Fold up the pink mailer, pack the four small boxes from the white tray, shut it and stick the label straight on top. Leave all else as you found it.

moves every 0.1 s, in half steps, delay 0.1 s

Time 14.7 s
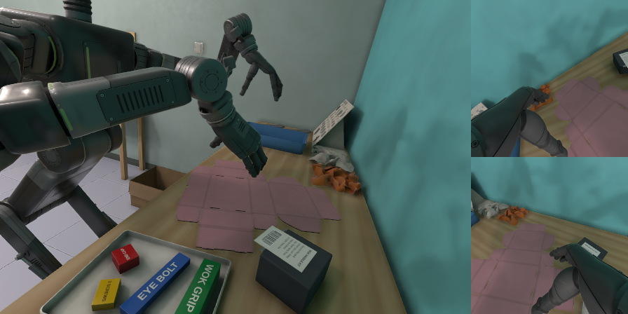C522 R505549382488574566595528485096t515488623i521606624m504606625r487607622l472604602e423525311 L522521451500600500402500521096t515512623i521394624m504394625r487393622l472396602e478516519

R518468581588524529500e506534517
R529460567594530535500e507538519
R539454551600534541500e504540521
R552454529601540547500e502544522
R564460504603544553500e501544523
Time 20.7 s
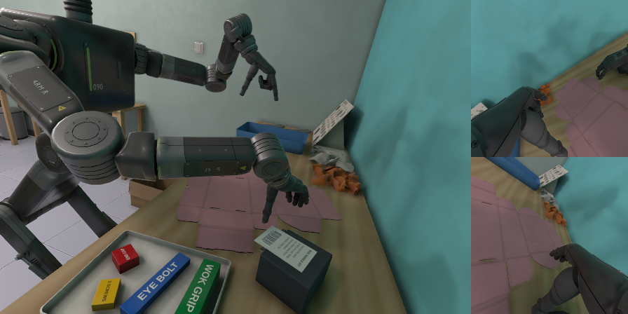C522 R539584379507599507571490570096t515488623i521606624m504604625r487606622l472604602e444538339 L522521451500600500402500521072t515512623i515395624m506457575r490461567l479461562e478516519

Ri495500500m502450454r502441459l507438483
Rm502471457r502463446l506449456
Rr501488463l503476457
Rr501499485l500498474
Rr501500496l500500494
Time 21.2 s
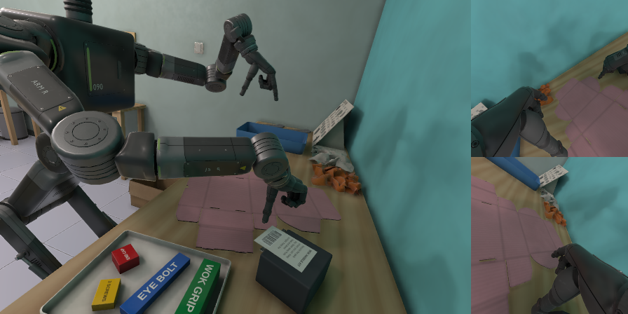C522 R539584379507599507571490570071t515488623i515605624m506544576r490540570l479538569e444538339 L522521451500600500402500521072t515512623i515395624m506457575r490460566l479461560e478516519

Rl501500498
Rr500500499l501500498
R497500499t500509502i500490502 L502512503500502500500t500496501i500510502
R498506501t500514501i500484501l500501498 L511546517499510498500t500490501i500516501
R499512503t500515499i500484496 L520580528498518497500t500489501i500516497
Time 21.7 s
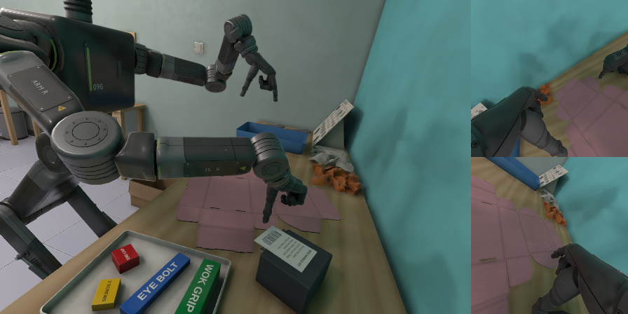C522 R539584379507599507571490570064t515493624i515599625m506544574r490540566l479539560e444538339 L522522451500600500402500522066t515510624i515401625m506457575r490460566l479461560e478516519

R500516504t500511495i500488490 L524598537498522497500t500489500i500512491
R502516503t500509489i501489483 L524598537498522497500t500490495i501511483
R500516500t501511484i501491487 L525600536498522497500t500488488i501509487
R500514500t500506490i500497493 L524598534497522495500t500488483i500503492
R500516500t500505493i500498499 L524600534498522494500t500494490i500502498
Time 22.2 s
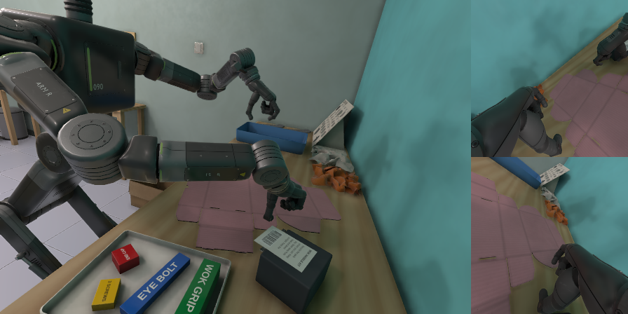C522 R539589380507599507571490570032t516513611i516577608m506544574r490540566l479539560e445540341 L529545459502600498408502539035t516490617i516423609m506457575r490460566l479461560e468528530

R501516502t500503499i501498499m500500499r500500499 L524598534498522494500t500495493
R501516502t500501498i500499500m500499500r500500499 L523596533498520497500t500498499i501503499m500500499r500500499l500500499e465522527
R500516500t500501499i500498499 L523598535498520497500t500499498i500501500m500500499
R501514502t500505499i500495499m500500498r500500498l500500498 L522598534498522497500t500499499i500499500m501500500
R501516502t500501499i500501500m500501500r500500501l500500501 L523602535497522495500m500500501
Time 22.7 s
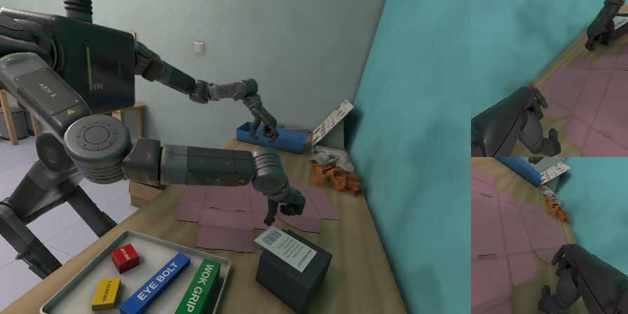C522 R540593380507599507571490570027t516517607i516575607m506543574r490540566l479539559e445541344 L535570468505600496416506555028t516484607i516425607m506457574r490460566l478461559e459535538

R501516502r500500501l500500501 L523596533497522495500i500499500r500500501
R500516500m500500501 L523598535498520494500
R500516500 L522598534500522496500
R500512500 L518584529500518496500
L512550519
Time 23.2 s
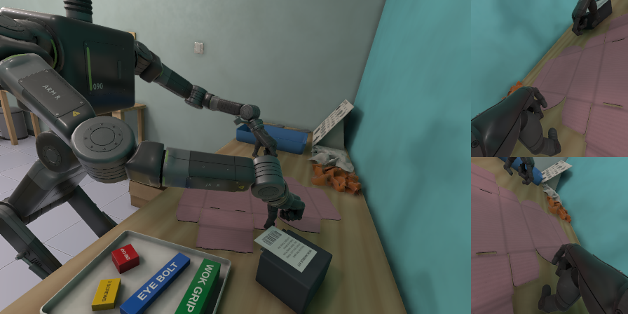C522 R541597380507599507571490570027t516518606i516577607m506544574r490540566l479539560e446542347 L541594476507600493428510569028t516483607i516423607m506457575r490460566l478461559e455542538

R499500498 L503516505499504498500
hold
hold
R502518506500502500500 L503518486
R504540514 L509538473502502499500
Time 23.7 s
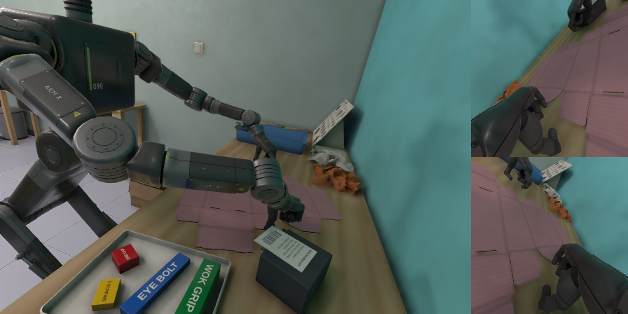C522 R541598380507599507571490570027t516518606i516577607m506544574r490540566l479539560e446542347 L542598477507599492430511571028t516483607i516423607m506457575r490460566l478461559e455544536

R504546517 L508544471
R502530511 L503528482
R499512506 L498512494
L495502496500500500500
L496502498t501500500
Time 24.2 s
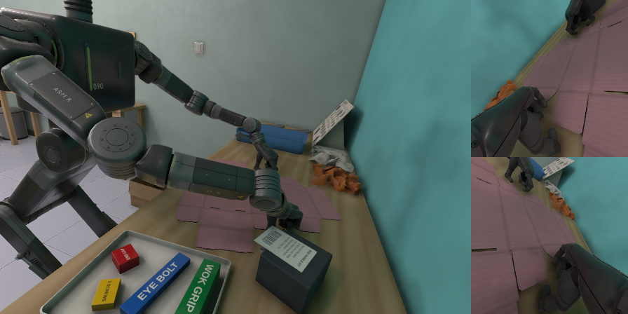C522 R542605383507599507571490569027t515518606i516577607m506544574r490540566l479539560e448543354 L544605473508599493431511571028t515483607i516423607m506457575r490460566l478461559e457548531

Rt501499500
hold
R497502502 L497502495
R497502507t502499500 L498502489t502500500
R498502511 L498502485
R498502515 L499502484
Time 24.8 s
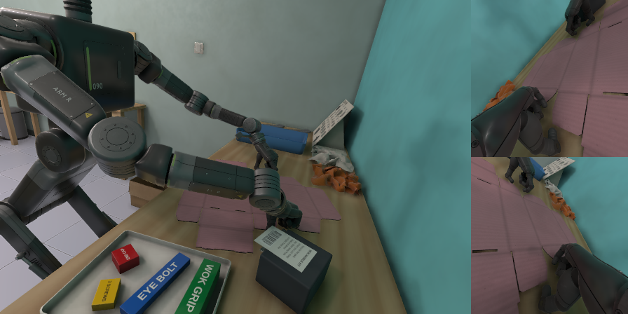C522 R542605384507599507571490569028t515517606i516577607m506544574r490540566l479539560e448543354 L543605472507599493431510571028t516482606i516423607m506457575r490460566l478461559e457548531

R499498513 L499498487
R498488508 L498488489t502501500
R499474510 L497474488t502500500
R499460513t503501500 L498460485
R497450521 L497448476
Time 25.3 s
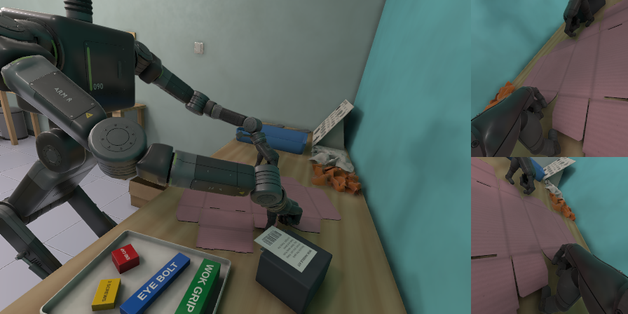C522 R542603385507600507571490569029t515516607i516577607m506544574r490540566l479539560e448543354 L544603471507600493431510572029t515484607i516423607m506457575r490460566l478461559e458547530

R495442534t504502499 L495442465
R498442549t505502499e507482493 L495440448t504498499
R499446565 L497446436
R500466578t506502499 L494464421t506497498e527494468
R500482593t506502499 L496484408
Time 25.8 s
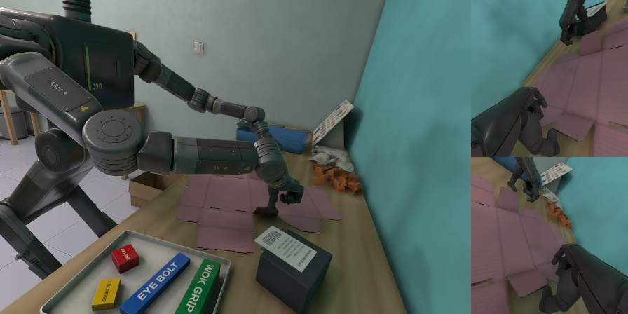C522 R542590394508599507571490569028t514517607i516577607m506544574r490540566l479539560e449540350 L543590463508599493431510572028t514483607i516423607m506457575r490460566l478461559e461544530

R500510593t505501499 L496510405t505499499
R500536581t503499500 L498536418t503502500
R498554553t501497501 L496554446t501504501
R498556530t499498501 L497556469t499503501
R495552508t498498500 L495550489t498503501
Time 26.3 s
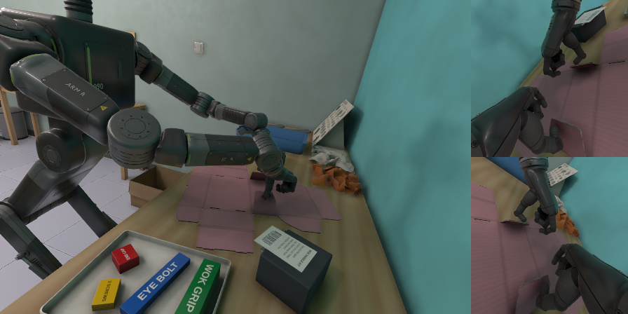C522 R543595412507600507571490569027t520518606i516577607m506544574r490540566l479539560e452540361 L544595445506600493431510571027t520481606i516423607m506457575r490460566l478461559e466547519

R496548498t498498500 L494548499t498502500
R497538495t498499500 L497538502t498502500
R498522497t498499500 L498522501t498501500
R499490479t498499500 L499490517t498501500
R498460452 L500460548
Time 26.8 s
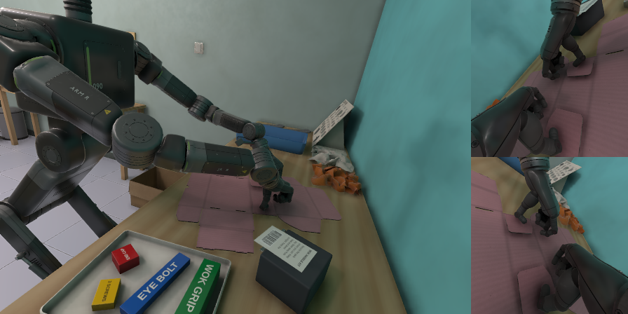C522 R542604412507599507571490569027t517518606i516577607m506544574r490540566l479539560e451543366 L543604445507599492431511571028t517483607i516423607m506457575r490460566l478461559e464551516

R498444418 L501444580
R496450398 L501452602
R484474389e479494426 L487474606500502500500t500499500
R468486395t500501500e466502417 L471488604500504500500
R440494417 L443492582500506500500
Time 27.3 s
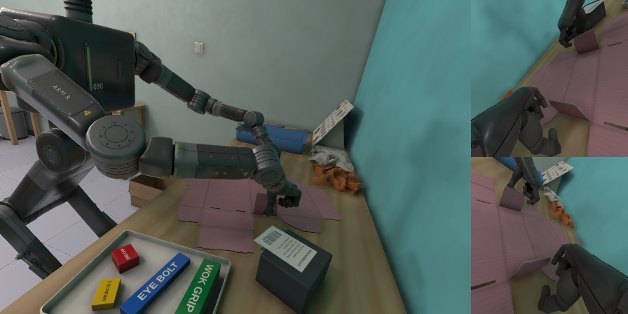C522 R541595391508599507571490569028t516517607i516577607m506544574r490540566l479539560e448542352 L542595465507599492431510572028t516483607i516423607m506457575r490460566l478461559e460546529

R411496450 L411494550500510500500e441474578
R387498479 L386496518500514500500e439470575
R378498495 L376498503500514500500
R378500502 L376500499499514503500
R383498503 L381498500499514503500
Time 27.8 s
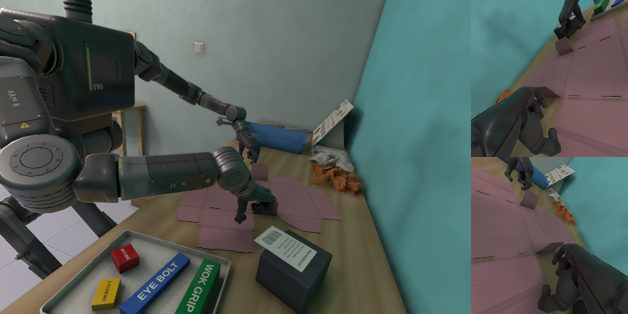C522 R518595382508599507571490569027t516518607i516577607m506544574r490540566l479539560e431547329 L519595474507599492438511578028t516483607i516423607m506457575r490460566l478461559e446539547

R383498503 L381498500501514502500
R381500503 L379498499500514500500
R391514503 L389514497500512500500
R412542504 L412542497498510501500
R443550503 L442552494499508503500
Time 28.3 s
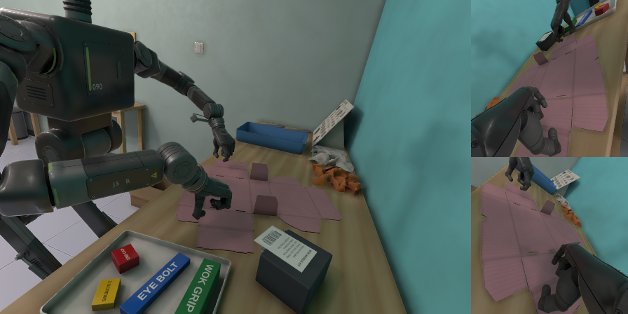C522 R492596383508599507571489569027t516518607i516577607m506544574r490540566l479539560e411549316 L492596474506599491446511584028t516483607i516423607m506457575r490460566l478461559e433530558

R473536503 L472534497
hold
L502500499
hold
hold
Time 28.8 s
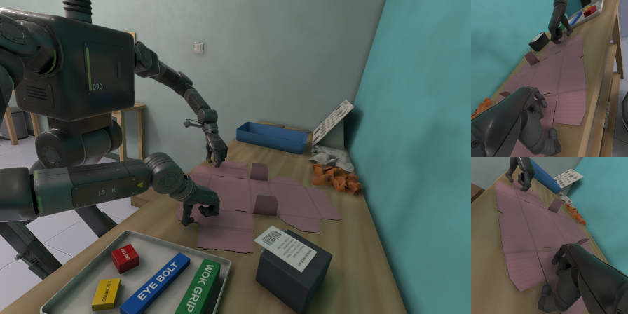C522 R487602383508599507571490569027t516518607i516577607m506544574r490540566l479539560e406551315 L487602474505599491449510585028t516483607i516423607m506457575r490460566l478461559e431531559

hold
hold
R502500499 L502496499
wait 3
R502506499 L498506497
R503512501 L498514494
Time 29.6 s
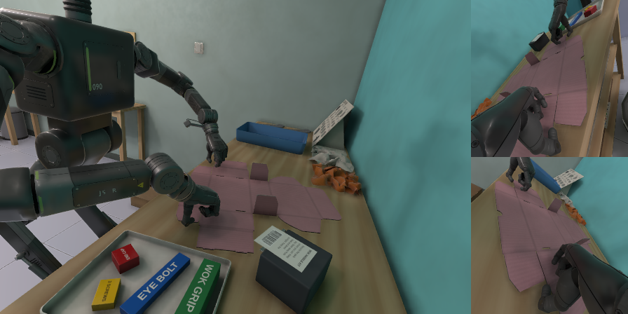C522 R487602383508599507571490569027t516518607i516577607m506544574r490540566l479539560e406551315 L487602474505599491449510585028t516483607i516423607m506457575r490460566l478461559e431531559

R503518501 L498520494500498500500
R502518503 L500518493
R500512507500498500500 L499510491
R499504510 L499504487
R500504514t501499500 L499502484
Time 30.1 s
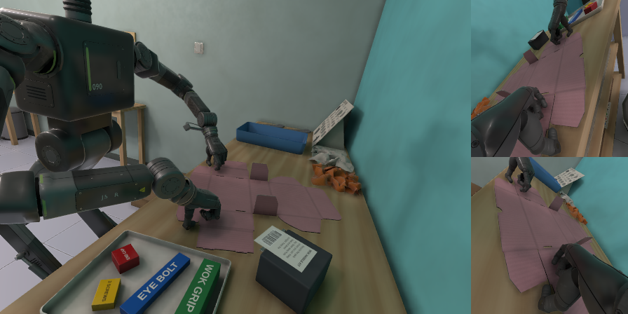C522 R488605384508599507571490569027t516518606i516577607m506544574r490540566l479539560e407552316 L487605472505599491448510585028t515483607i516423607m506457575r490460566l478461559e432534558

R500502514t501499500 L499500484t501500500
R499494510 L500492488
R498482508t502500500 L498480489
R499468510e507488496 L500466488
R498458515t504501499e511486495 L499456484t503498499
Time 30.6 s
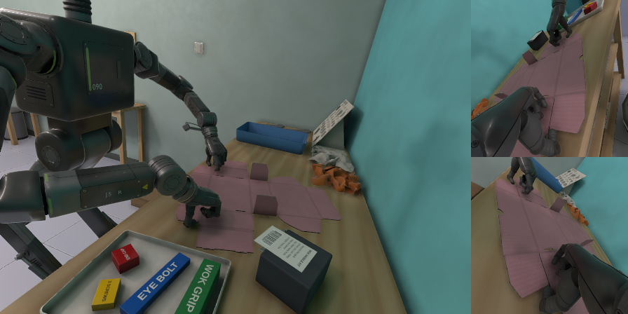C522 R488604386507600506571490570029t514516607i516577607m506544574r490540566l479539560e408553317 L487604470505600492448510585029t514484607i516423607m506457575r490460566l478461559e432535557

R498450527t504502499 L499448472
R500446540t505502499 L497444459t504497498
R499446558 L497444443
R500454571t507503498 L500454429
R500474585 L500474415t505497498
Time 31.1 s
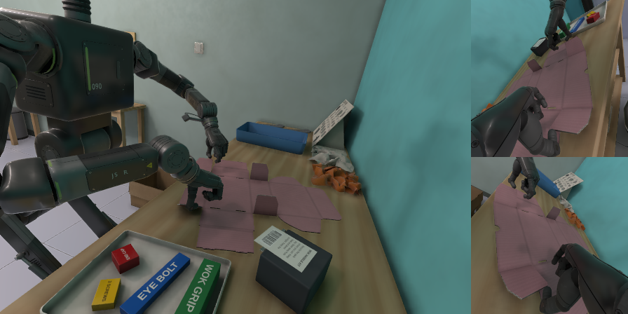C522 R488593391508599506571490570029t513516607i516577607m506544574r490540566l479539560e412550317 L487592465506600492448510585029t514484607i516423607m506457575r490460566l478461559e435534556

R500498593t507502499 L500496407
R500524585t504499500 L499522413t503501500
R501546568t502497501 L498544430t501503501
R498558542t500496501 L498554456t500504501
R497556521t499497501 L497554481
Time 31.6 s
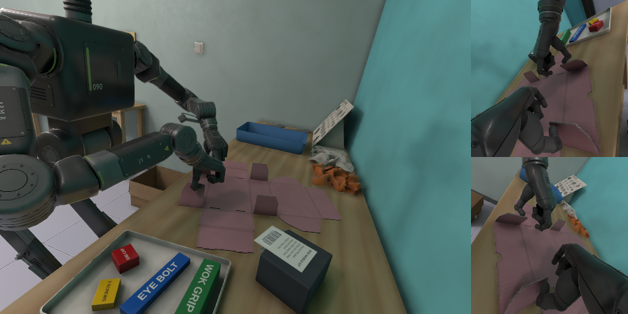C522 R488592410507600507571490570025t520519606i516577607m506544574r490540566l479539560e421556328 L487592446504600491448510585026t519480606i516423607m506457575r490460566l478461559e443549543

R497552502t498497500 L496552498t499502500
R498546497t498498500 L498548504t498502500
R500530496t497499500 L498530501
R499510491 L500510504t498502500
R501474464t498499500 L502476525
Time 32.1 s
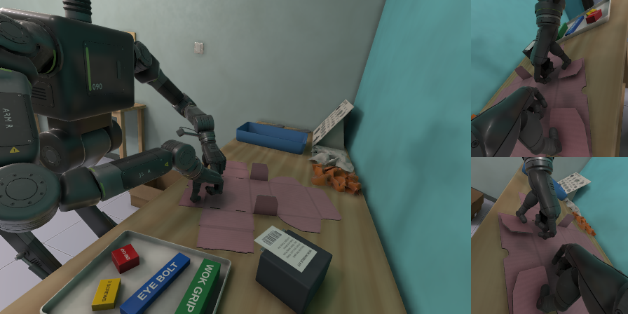C522 R488603413507599507571490570028t518517606i516577607m506544574r490540566l479539560e418561331 L487604444505599491448510585028t517483606i516423607m506457575r490460566l478461559e440554540

R500448429t498499500 L503452553t499501500
R502444399 L502446577
R498466385500498500500 L499464591t500499500
R508486386500488500500t500501500 L500482597500504500500
R519494396500476500500 L508490597500508500500
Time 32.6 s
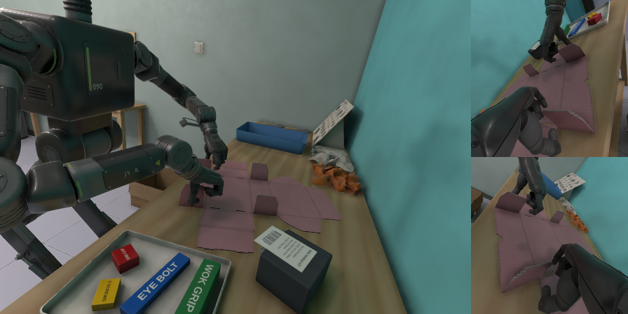C522 R488596396508599507571490570028t515517607i516577607m506544574r490540566l479539560e413553320 L487596457505599491448510585029t516484607i516423607m506457575r490460566l478461559e437542551

R528500421501464502500 L521498589500518500500
R530504438501460502500 L532502579500526500500
R531504452500456500500 L539504568500532500500
R531504456500456500500 L539504558500534500500
R530502457500456500500 L539502551500536500500
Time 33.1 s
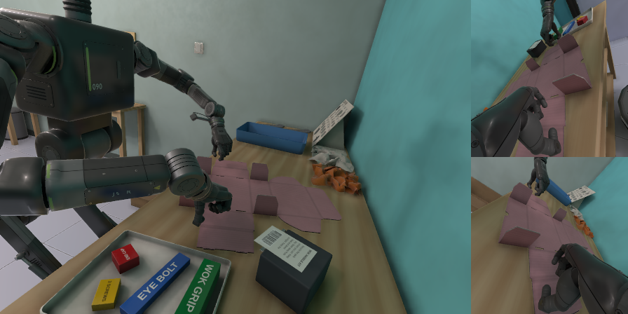C522 R493596377505599509550490586027t516517607i516577607m506544574r490540566l479539560e414545314 L492596478504599490461510592028t516483607i516423607m506457575r490460566l478461559e433527560

R530502455500456500500 L538502549500536500500
R530502455499456498500 L538502549500536500500
R530508455499458498500 L537508550500536500500
R535522459500462500500 L540522544500532500500
R537536465500468500500 L540536534500524500500
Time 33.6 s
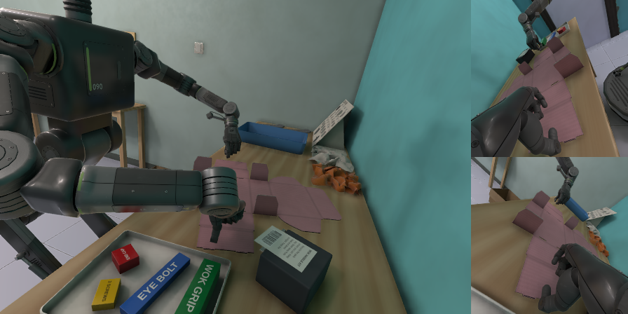C522 R501597367502599510516490598027t516518607i516577607m506544574r490540566l479539560e425544321 L502597490501599489489511599028t516483607i516423607m506457575r490460566l478461559e437531556

R527530478500480500500 L529530519502514499500
R511516488 L513514509502506499500
hold
hold
hold
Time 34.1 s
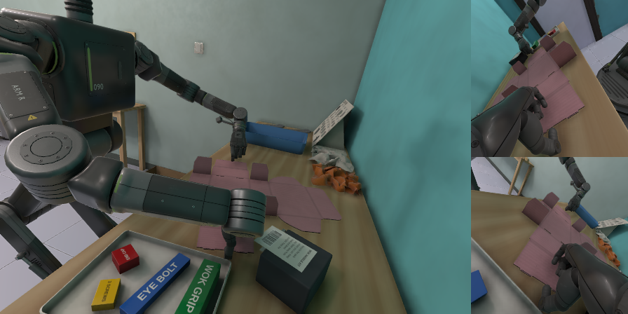C522 R506602363500599511501489599027t516518607i516577607m506544574r490540566l479539560e435543330 L507602495500599489501511599028t516483607i516423607m506457575r490460566l478461559e442537551

Rt501499500
hold
R498506501 L498504497e504496500
R498512501500498500500 L495512496
R497518502 L495516496
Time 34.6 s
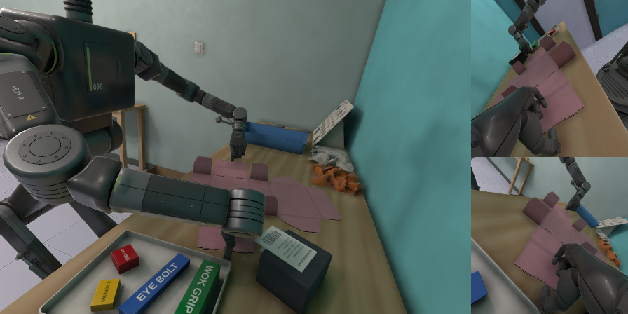C522 R506603362500599511501489599028t516517607i516577607m506544574r490540566l479539560e435543330 L507603495500599489501511599028t516483607i516423607m506457575r490460566l478461559e442537551

R499516503 L496516493
R499510506 L498510489
R499506510 L497504488
R498506515t499501500 L498502485
R498504515 L498500485
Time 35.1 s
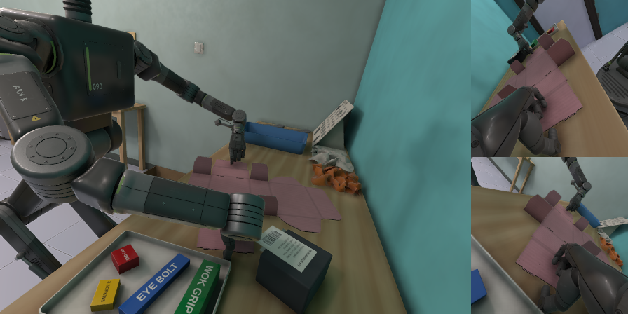C522 R506605363500599510501490599028t517517607i516577607m506544574r490540566l479539560e436544332 L507605493500599489501511599028t516483607i516423607m506457575r490460566l478461559e443538550

R499496513 L499492487
R498484508 L498482489
R499470513 L499468487
R497456518e496484483 L498456482t500498499
R498446530 L496446472
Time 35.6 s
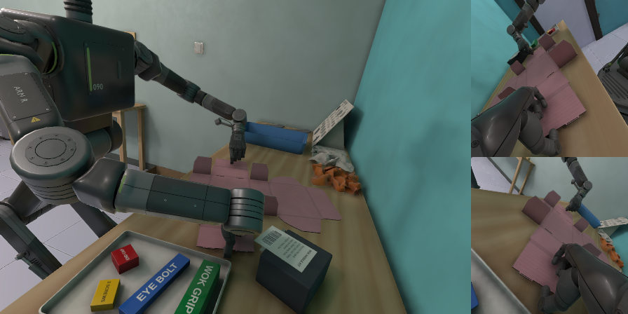C522 R506604365499600510501490600029t516516608i516577607m506544574r490540566l479539560e435544331 L507603491500599490500510599030t517485608i516423607m506457575r490460566l478461559e443537550

R497444540t499504497 L496444460t499496497
R499446550 L497446450
R497458552t498506496 L497458447t499494497
R497490525t498506497 L496488472t498494497
R497524492t499506497 L497522507t498494497
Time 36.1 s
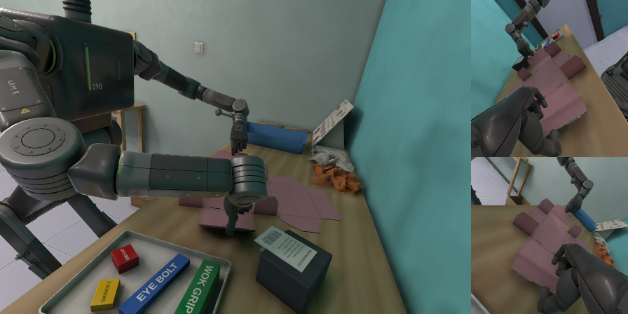C522 R506590372500600509501491600030t516515607i516577607m506544574r490540566l479539560e435540328 L507590485501600490500510600030t517485607i516423607m506457575r490460566l478461559e445534551

R500548467 L498546534
R500554462 L499554539
R498556468t499501499 L498554534t499499499
R498552471t499500499 L499550529t499500499
R497532481t499499500 L497532518t500501500
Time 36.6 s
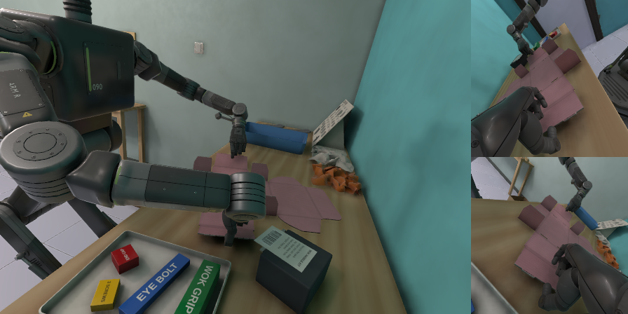C522 R506598365500599510501490599024t516520605i516577607m506544574r490540566l479539560e435542329 L507598491500599490501510599025t516480605i516423607m506457575r490460566l478461559e443536552

R498512489t500497501 L498512508t501503501
Rt501497501
hold
hold
Lt500501500
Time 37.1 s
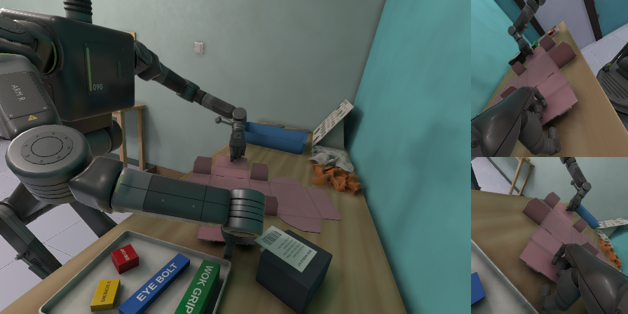C522 R506603363500599511500489599027t516518606i516577607m506544574r490540566l479539560e435543330 L507603494500599489501511599027t516482606i516423607m506457575r490460566l478461559e442537551

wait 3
R496494509 L498494489
R498490520 L499488479
R497480525 L499476472
R498468523 L498464475e508486502
R498456520 L499456477e507482503
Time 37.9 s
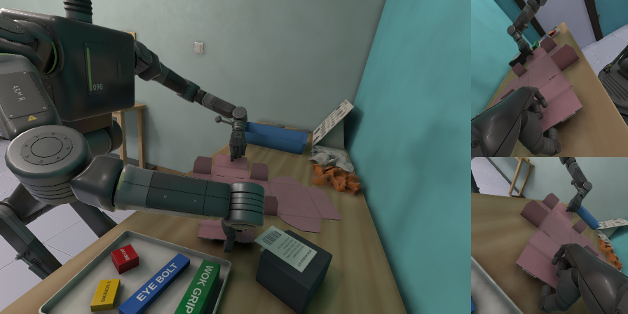C522 R506601367500599510500490599027t516518606i516577607m506544574r490540566l479539560e435543330 L507600490500599489501511599028t516483606i516423607m506457575r490460566l478461559e443537551

R500452522t500499500 L499454477e507482503
R499454524 L497454473
R498454530 L498454471
R498446537e505482492 L497444462
R499438546e508478495 L498438452
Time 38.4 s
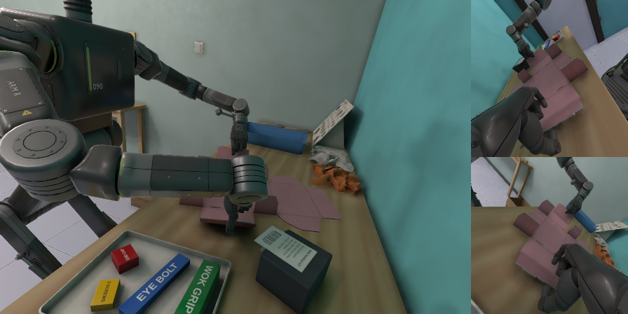C522 R506590373500599510501490599028t516517607i516577607m506544574r490540566l479539560e435540328 L507590485500599490501510599028t516483606i516423607m506457575r490460566l478461559e444533551

R499436558 L497434440
R499440565 L496440431
R498446575 L498446423
R498454579 L498454418
R499464584t500501500 L498462416
